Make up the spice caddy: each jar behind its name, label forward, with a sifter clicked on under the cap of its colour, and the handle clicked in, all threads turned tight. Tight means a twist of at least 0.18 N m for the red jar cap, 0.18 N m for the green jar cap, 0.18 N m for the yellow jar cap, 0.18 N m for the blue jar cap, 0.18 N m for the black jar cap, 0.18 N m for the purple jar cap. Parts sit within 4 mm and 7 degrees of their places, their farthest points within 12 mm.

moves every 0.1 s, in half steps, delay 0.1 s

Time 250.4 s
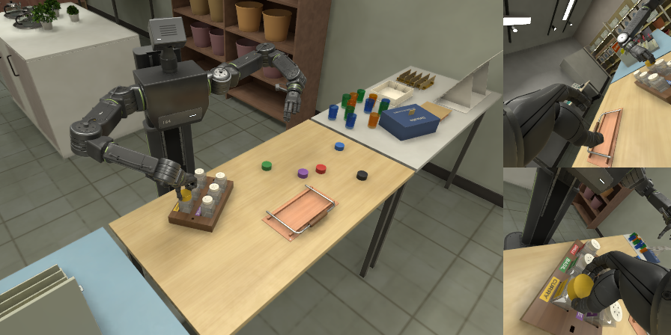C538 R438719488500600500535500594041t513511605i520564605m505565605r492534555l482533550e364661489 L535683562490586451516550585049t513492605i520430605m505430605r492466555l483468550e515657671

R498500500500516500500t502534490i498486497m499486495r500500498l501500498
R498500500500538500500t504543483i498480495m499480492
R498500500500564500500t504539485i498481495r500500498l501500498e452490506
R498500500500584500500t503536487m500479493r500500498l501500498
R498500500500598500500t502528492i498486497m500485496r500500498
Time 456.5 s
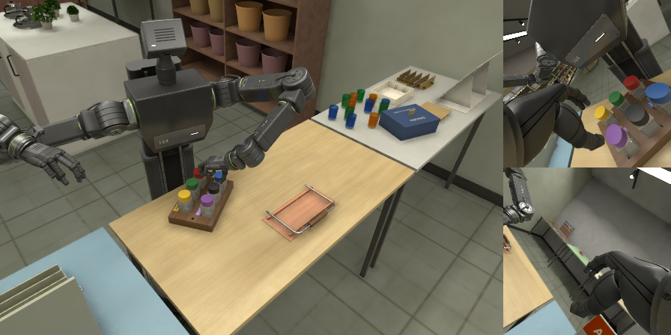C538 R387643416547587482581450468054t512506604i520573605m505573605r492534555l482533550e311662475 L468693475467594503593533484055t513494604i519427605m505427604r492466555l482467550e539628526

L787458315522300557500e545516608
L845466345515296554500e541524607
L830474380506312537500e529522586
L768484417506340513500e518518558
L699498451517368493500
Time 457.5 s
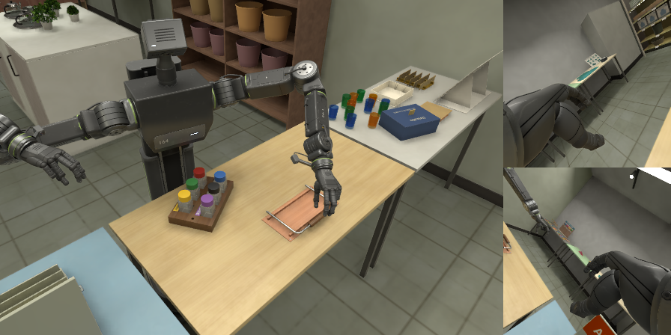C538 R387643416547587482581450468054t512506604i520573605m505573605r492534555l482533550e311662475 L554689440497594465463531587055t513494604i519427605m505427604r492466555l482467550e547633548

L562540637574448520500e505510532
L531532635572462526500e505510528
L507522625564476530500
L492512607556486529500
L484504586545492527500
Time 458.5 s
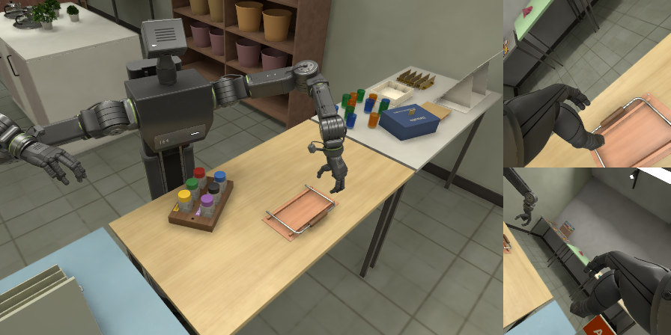C538 R387643416547587482581450468054t512506604i520573605m505573605r492534555l482533550e311662475 L562696478474593527437463568055t513494604i519427605m505427604r492466555l482467550e548635556

hold
hold
L498510502t500495500i500504500m500503500
L498524502t500494500i500506500m500509500
L498552502t500494500m500505500e506528497
L500576502t500495500i500505500m500504500e508542490
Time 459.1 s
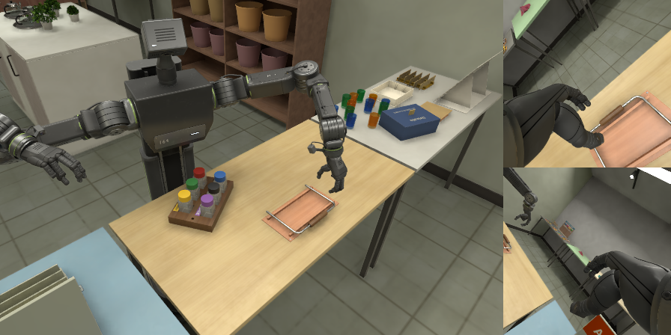C538 R387643416547587482581450468054t512506604i520573605m505573605r492534555l482533550e311662475 L561698478474593527437462568045t513490604i519432605m505432605r492466555l482467550e548636556

L500596502t500496500i500505500m500504500e509554492
L500606502500502500500i500501500m500501500e508556486
L498608502t501483497i500508499m500508499r500500499l500500499e505546481
L498604502t500498500i500501500m500500501r499500500l500500501
L498584502t501486497i500508499m500508499r500500499l500500499
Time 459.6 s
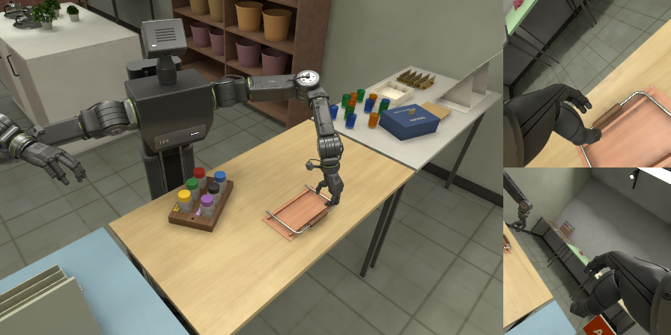C538 R387643416547587482581450468054t512506604i520573605m505573605r492534555l482533550e311662475 L562718478474592528437462568027t514478603i519439605m505439604r492466555l482467549e549646553

L499560504t499507502i500498501m500498501r500500501l500500501
L498532502t499507501
hold
L498504502
Lt500501500
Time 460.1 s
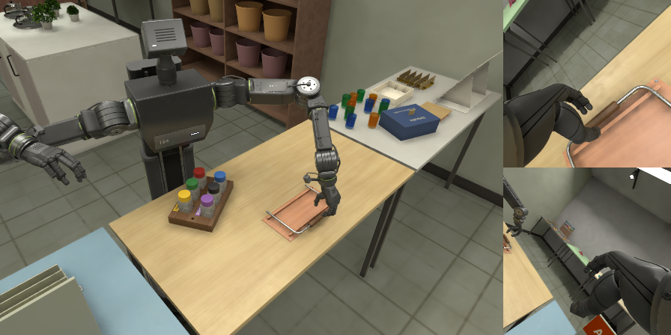C538 R387643416547587482581450468054t512506604i520573605m505573605r492534555l482533550e311662475 L561728478475593528437462568034t512484604i519438606m505437605r492466556l482467550e549649551

hold
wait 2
L500506502
L500514502
L498530502e501522494
L498544502
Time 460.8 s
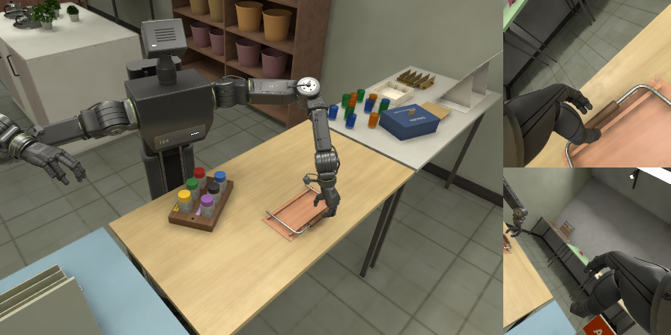C538 R387643416547587482581450468054t512506604i520573605m505573605r492534555l482533550e311662475 L561731478475593528438462568034t512484604i519438606m505437605r492466556l482467550e549650551

L498550502
L499550504
L498542502
L498530502
L500518502
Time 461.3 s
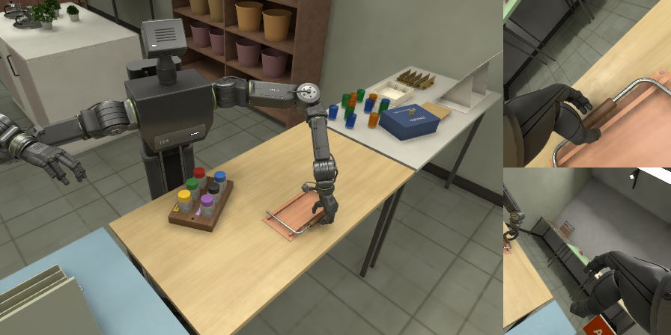C538 R387643416547587482581450468054t512506604i520573605m505573605r492534555l482533550e311662475 L561739478475593528437462568034t512484604i519438606m505437605r492466556l482467550e549654549

hold
hold
L498500502t500497500i500504500m500503500
Lt500492500i500506500m500509500
Lt500490500i500506500m500508500
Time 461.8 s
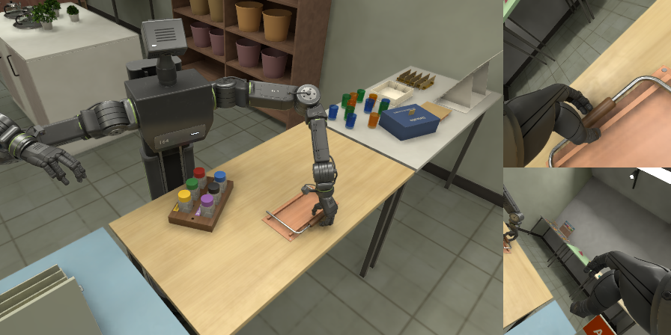C538 R387643416547587482581450468054t512506604i520573605m505573605r492534555l482533550e311662475 L561740478475593528437462568025t512480604i519442606m505443606r492466556l482467550e549655548

Lt500496500i500506500
Lt500496500i500505500m500504500
Lt501494499i500504499m500504499
Lt502478492i499511496m500511495r500500498l500500498
Lt504466483i498517493m499517491l501500498
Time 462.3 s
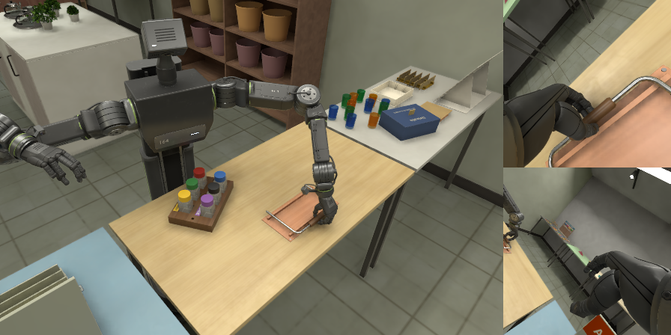C538 R387643416547587482581450468054t512506604i520573605m505573605r492534555l482533550e311662475 L561740478475593528437462568015t513475604i520447605m505447605r492466555l482467550e549655548

Lt504470485i498515493m499515492r500500497
Lt503474488i498514494m500513493l501500498
Lt503477490i498512495m501512494r500500498
Lt502479491i498511496m500511495r500500498l500500498
Lt502481493i498510497m499510496r500500498l500500498
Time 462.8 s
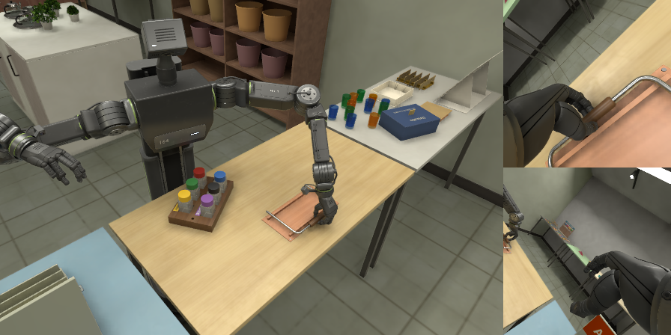C538 R387643416547587482581450468054t512506604i520573605m505573605r492534555l482533550e311662475 L561740478475593528437462568014t513474604i520447605m506447605r492466551l482467546e549655548

Lt502483494i498509497m499509496r500500498
Lt501484494r500500498l500500498
Lt501485494i499508497m499508496r500500498
Li499509497r500499498l500499498
Lt502480493i499510497m499510496
Lt503475489i498513495m499512494
Lt503472488i498514495m499514494r499499499l500499499
L498498500i498515494m500515493
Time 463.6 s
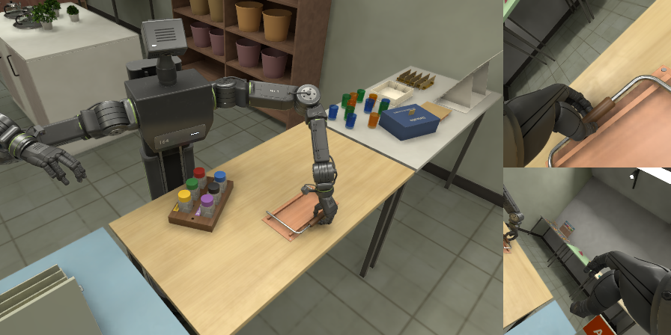C538 R387643416547587482581450468054t512506604i520573605m505573605r492534555l482533550e311662475 L561740478475593528437462568014t513473603i519447605m504447605r492466548l482466543e549655548

hold
Lt503474489i498515495m500514494r500499499
Lt502476490i498513496m498513495
L500498502t502478491i499512496m498512495
Lt502480492i499511496m499511495r500499500
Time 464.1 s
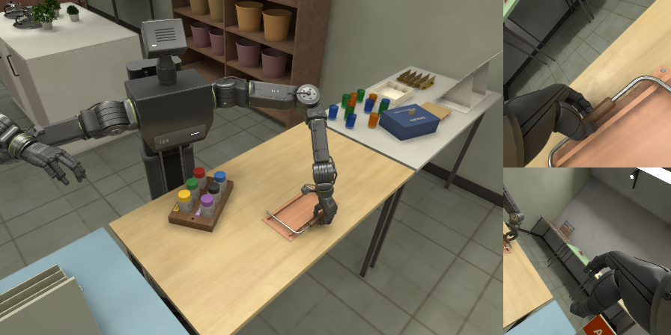C538 R387643416547587482581450468054t512506604i520573605m505573605r492534555l482533550e311662475 L561740478475593528437462568014t512474604i519447605m504447605r491464547l482465543e549655548

L498492502t502484494i499509497m500509496
L496482503498502498500t501485495i499508497m500508496
L483470505495510495500t501486496i499507498m500508497
L465462510488522492500t501485495
L440454516482538487500t502483495i499508498
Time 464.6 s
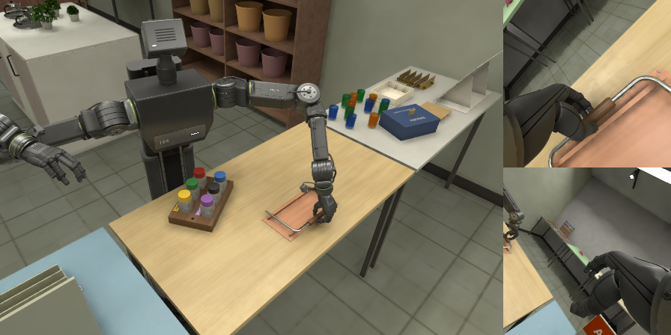C538 R387643416547587482581450468054t512506604i520573605m505573605r492534555l482533550e311662475 L559737479478594527440465572015t512475604i520447605m505448605r492464547l482465543e550653551

L419452522473552484500
L403448525466562481500t501483494
L395448528463568484500
L393446529459570487500t501485495i499507498m500507497
L394448531458572491500t501486496
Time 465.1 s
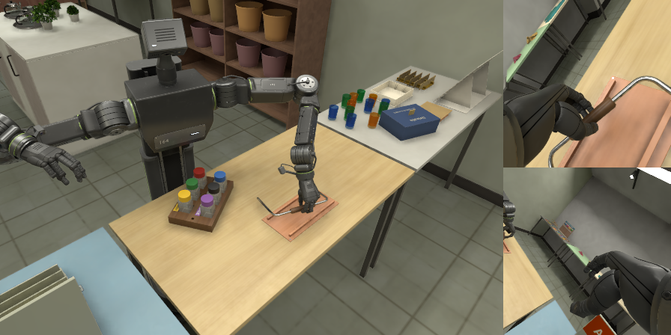C538 R387643416547587482581450468054t512506604i520573605m505573605r492534555l482533550e311662475 L542727482498599510472490595015t513475604i520447605m505447605r492464547l482465543e549653569

L394448531457572495500t501487496
L396450530457572499500i499506498
L396450530458572505500t501487496m500506498
L398452530459572509500
L398452530458572513500
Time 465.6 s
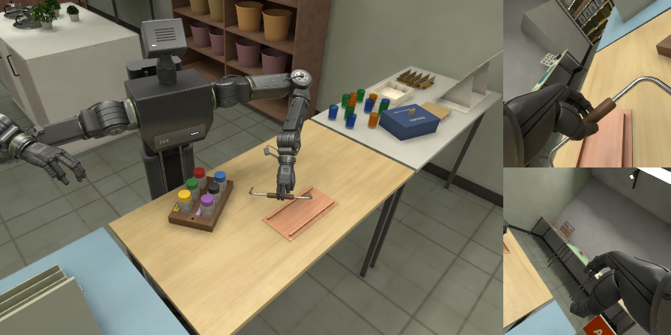C538 R387643416547587482581450468054t512506604i520573605m505573605r492534555l482533550e311662475 L521717487497598482521518596015t512475604i520448605m505447605r492464547l482465543e544655586

L401452527458572517500
L403450525459570521500
L404450523462570525500
L404448523462570529500
L404448521465572534500
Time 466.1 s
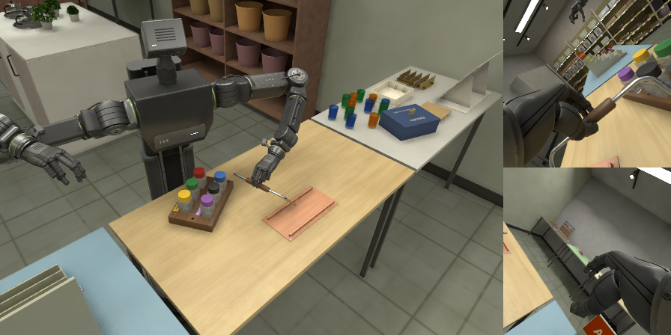C538 R387643416547587482581450468054t512506604i520573605m505573605r492534555l482533550e311662475 L498707492467588465561548563015t512475604i520448605m505447605r492464547l482465543e543656589

L414450519471564533500
L429458514477552530500e518508450
L445468512484542525500e512522461
L453474510488536522500e506540466
L453476510490536522500e506548466
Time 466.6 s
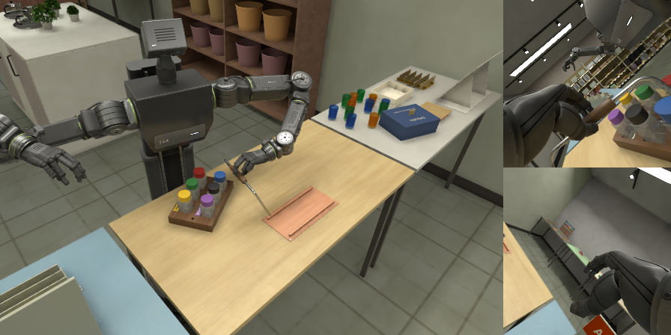C538 R387643416547587482581450468054t512506604i520573605m505573605r492534555l482533550e311662475 L485700495443576469567565535015t512475604i520448605m505447605r492464547l482465543e546658581

L441470512490544526500e506560450
L423462515489556532500e504576428
L411456515490564538500e498594409
L405456516493568542500e486610395
L405462516497568543500e470620387
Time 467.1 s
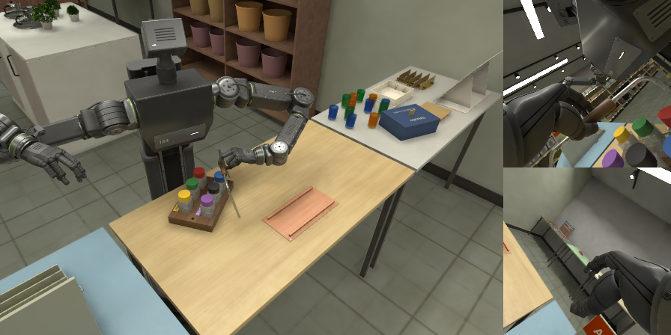C538 R387643416547587482581450468054t512506604i520573605m505573605r492534555l482533550e311662475 L467691498418556494556583503015t512475604i520448605m505447605r492464547l482465543e546673567

L409472516499566541500e454624388
L423496513502554534500e445612406
L441518510502540526500e447590430
L463532508503524516500
L481534505
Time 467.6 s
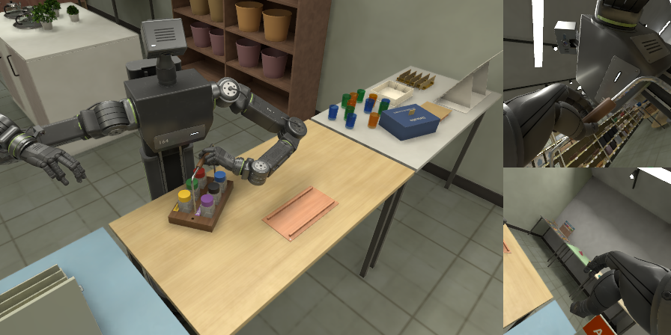C538 R387643416547587482581450468054t512506604i520573605m505573605r492534555l482533550e311662475 L454691501411539522538592490015t512475604i520448605m505447605r492464547l482465543e537694550

L492526503500506502500
hold
hold
hold
hold
hold
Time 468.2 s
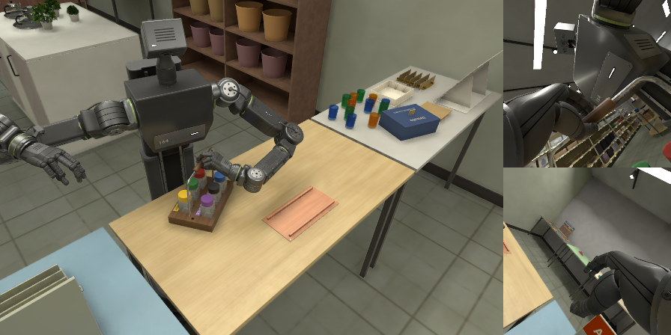C538 R387643416547587482581450468054t512506604i520573605m505573605r492534555l482533550e311662475 L453695501411538524537592489015t512475604i520448605m505447605r492464547l482465543e536696549

hold
L503498504
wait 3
L501502504
L501504504500498498500
L501510504500496498500
L501512504499496496500
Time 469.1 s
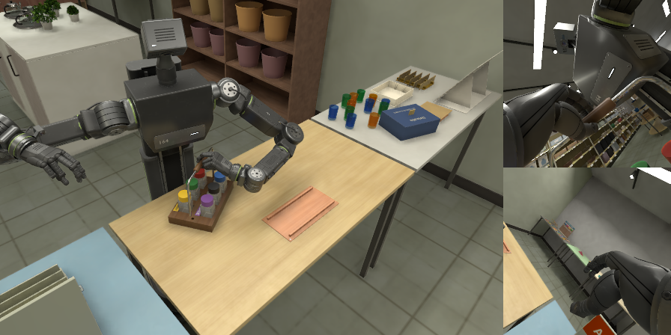C538 R387643416547587482581450468054t512506604i520573605m505573605r492534555l482533550e311662475 L453695501411539524537592489015t512475604i520448605m505447605r492464547l482465543e536696549

L501514504
L501516504500498498500
L501518504
L502518502
L502514502
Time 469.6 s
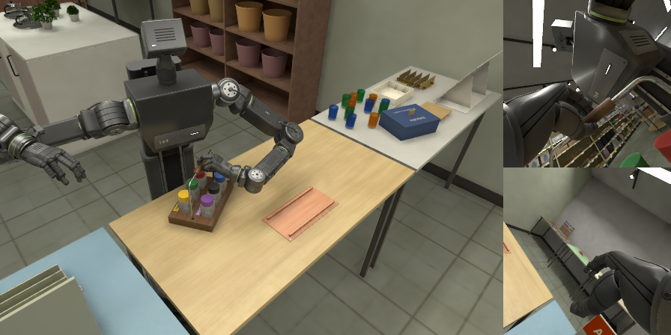C538 R387643416547587482581450468054t512506604i520573605m505573605r492534555l482533550e311662475 L453698501411540522539592490015t512475604i520448605m505447605r492464547l482465543e536697550

L500512502
hold
hold
hold
hold
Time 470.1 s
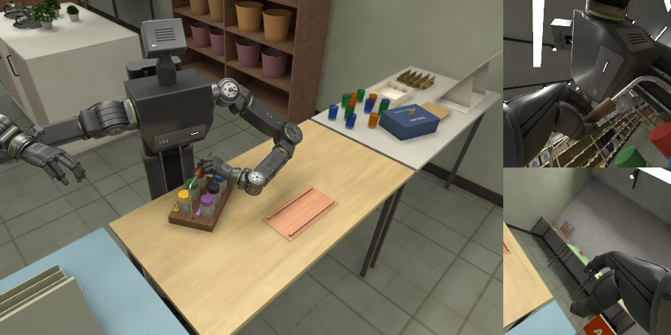C538 R387643416547587482581450468054t512506604i520573605m505573605r492534555l482533550e311662475 L453700501411540522539592490015t512475604i520448605m505447605r492464547l482465543e535698551

L501506504
L501512504
L500520502
L502522502
L502524502
L501528504t502487496m500508497
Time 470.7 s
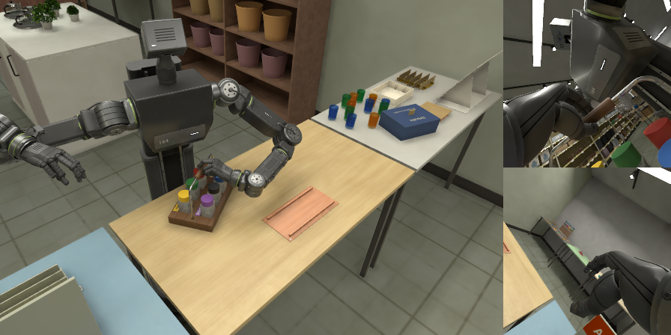C538 R387643416547587482581450468054t512506604i520573605m505573605r492534555l482533550e311662475 L454703501411540522538592490015t513472604i520445606m505445606r492464547l482465543e534699551

L501532504t502486495i499512497m499513495e496506499
L501534504t502486494i498517494m499518492e496506499
L500532502t502483492m499519492e496506499
L499530504t503483492i497521494m499521492e496506499
Lt503479488i496527491m498527489
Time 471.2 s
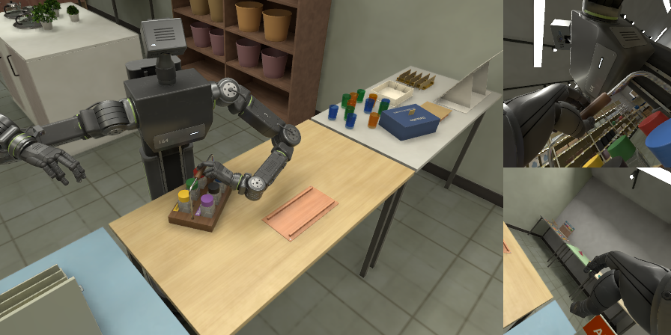C538 R387643416547587482581450468054t512506604i520573605m505573605r492534555l482533550e311662475 L454707501410539522537592490012t513461600i521437606m506437607r492464547l482465543e533700550

Lt504478486i496531490m498530487
L501510504
L503500504
L505490507t502484490i490527492m497526489
L505480507t501486492i490524493m497524490
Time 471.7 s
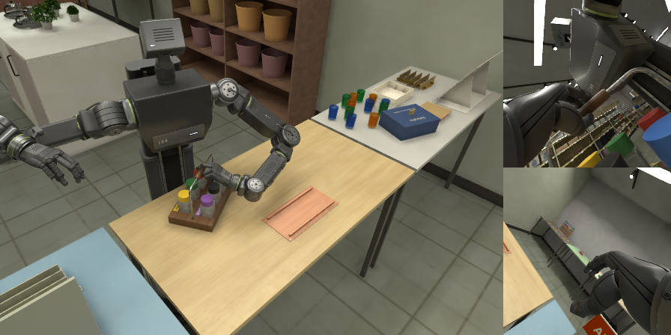C538 R386644415547587482581450468054t512506604i520573605m505573605r492534555l482533550e311662475 L453707500411539522538592491008t515460600i527439606m508440607r492464547l482465543e534699550

L505476507t501488494i492521494m497520492
L505472503t502489495i496516496m497516494
L505474503t502489496i498510498m497510496
L502474502t501490496i499506498m499507496
Lt501490497i499503499m500504497
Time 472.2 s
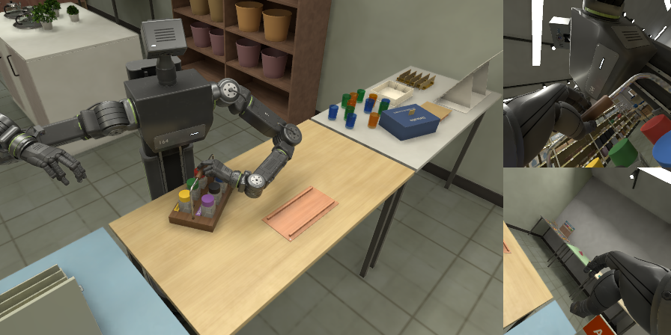C538 R387643416547587482581450468054t512506604i520573605m505573605r492534555l482533550e311662475 L454703501411541522539591490012t512473603i520448606m505448606r492464547l482465543e535698551

Lt500490497i500501499m500502498
Lt500485496
Lt502482495i499504498m500504498
Lt502478493i498506498m500505498
Lt503475492i499506498m500506498
L500498502t501487497i500502499m500502499
L500502502t499500500i501498500m500499500
L500506502t500501500m500498500
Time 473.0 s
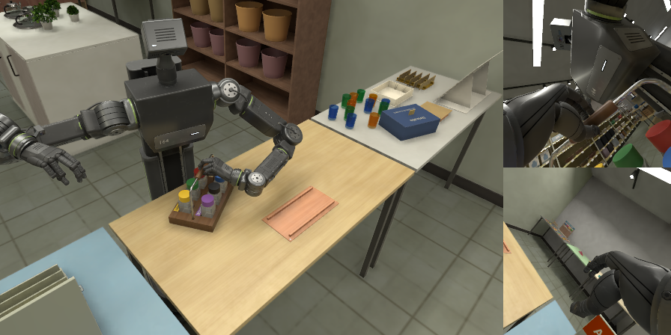C538 R387643416547587482581450468054t512506604i520573605m505573605r492534555l482533550e311662475 L454702501411540522539592490016t512480605i520452603m505452603r492464547l482465543e535698551

L500508502t500501500i500497501m500497501
L500510502t500502499i500497500m500497500
Lt500503500i500497500m500497500
Lt500507500i500489501m500488501r500502502l500501503
Li500484501m500483501r500501503
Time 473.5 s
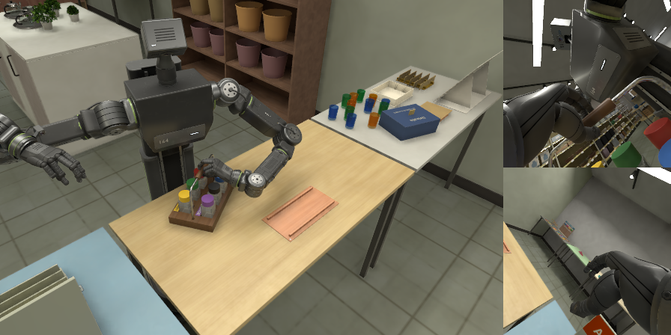C538 R387643416547587482581450468054t512506604i520573605m505573605r492534555l482533550e311662475 L454703501411540522539592490027t512484605i520445604m505445604r492464547l482465543e534698551

Li500487501m500487501r500502505l500501505
Li500495500m500495500r500500504
L504498501r500500502l500500501
L514494500i500501500m500501500r500500502l500500501
L526486498l500500501
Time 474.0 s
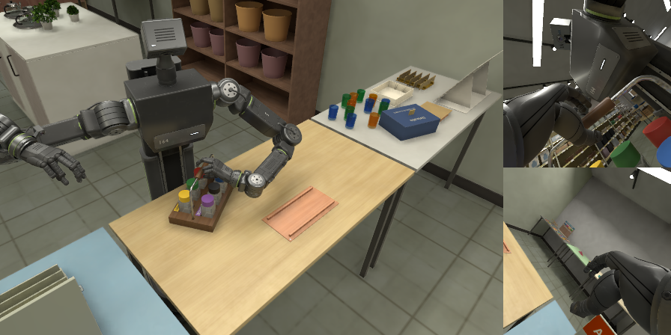C538 R387643416547587482581450468054t512506604i520573605m505573605r492534555l482533550e311662475 L454703501411540522539592490043t512489605i520433605m505433605r492465552l481466547e535698551

L539476493r500500502
L549462491l501500501e520470501
L555444488r500500501e524462500
L555430488
L553424489r500501501l500500501
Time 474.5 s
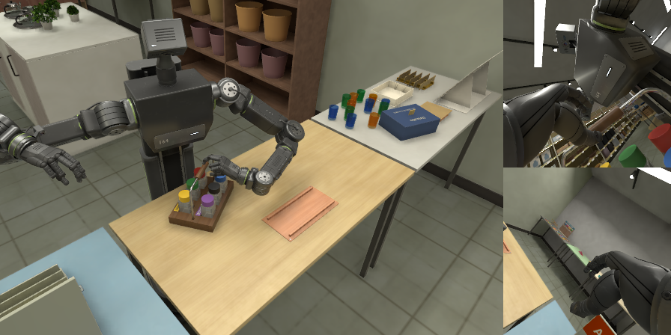C538 R387643416547587482581450468054t512506604i520573605m505573605r492534555l482533550e311662475 L462696499411540522539592490043t512489605i520434605m505433605r492466555l482467549e539692551

L545430492e513478502
L535446494e505492503
L522466496l500501500e500500502
L512482500e498504500
hold
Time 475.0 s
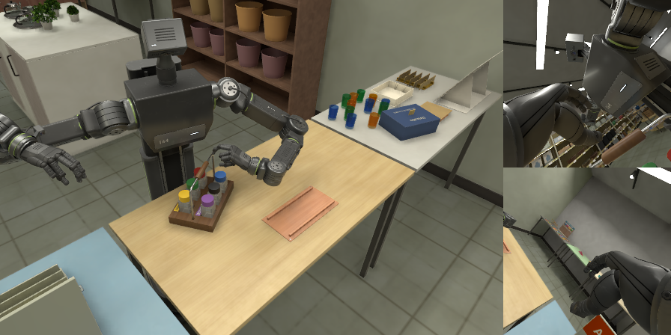C538 R387643416547587482581450468054t512506604i520573605m505573605r492534555l482533550e311662475 L470685497411540522539592490043t512489605i520434605m505433605r492467555l482467550e540690552

hold
hold
hold
hold
hold
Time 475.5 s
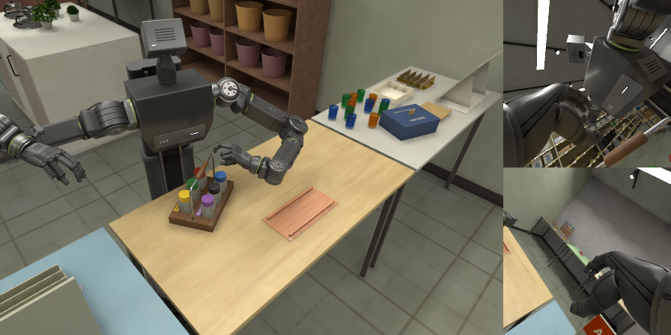C538 R387643416547587482581450468054t512506604i520573605m505573605r492534555l482533550e311662475 L470684497411540522539592490043t512489605i520434605m505433605r492467555l482468550e540690552

hold
hold
hold
hold
hold
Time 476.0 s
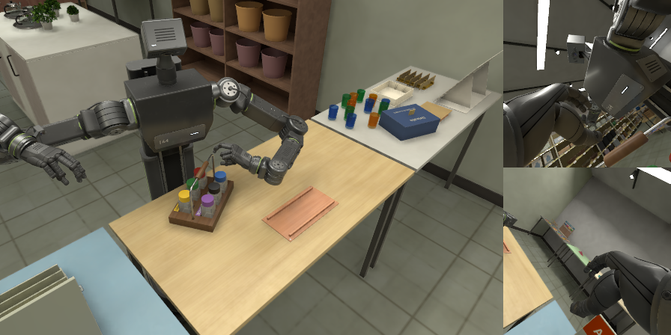C538 R387643416547587482581450468054t512506604i520573605m505573605r492534555l482533550e311662475 L470684497411540522539592490043t512489605i520434605m505433605r492467555l482468550e540690552

done
